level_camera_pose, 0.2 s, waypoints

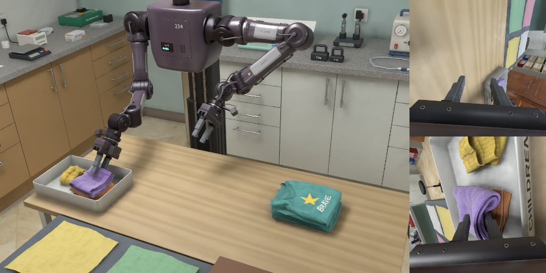R -464 915 1451, -40 72 -57, 42 70 58, 30. L -65 827 1534, -51 67 -54, -46 -74 -48, 50. Base. Camera 985, -2 47 88, 100 5 0
R384729613460572443542570558030 L484707633449567446454426452050 B500500500

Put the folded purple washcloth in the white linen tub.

R384729613460572443542570558040
